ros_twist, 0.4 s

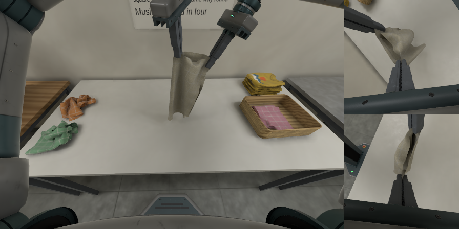R 589 -145 353, -11 43 -90, 98 20 -3, 2. L 578 -23 401, 25 -15 -96, -83 47 -29, 2. Base. Head 0 49. Camera 134 -1 574, 66 0 -75, 0 -100 0

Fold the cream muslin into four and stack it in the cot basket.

right_twist: {linear: {x: -0.011, y: 0.023, z: 0.093}, angular: {x: -0.22, y: 0.03, z: -0.14}}
right_gripper: {position: 0.004}
left_twist: {linear: {x: -0.001, y: 0.035, z: 0.054}, angular: {x: -0.06, y: 0.38, z: 0.42}}
left_gripper: {position: 0.000}
cmd_vel: {linear: {x: 0.000, y: 0.000}, angular: {z: 0.000}}
head: {pan: 0.00, tilt: 0.00}
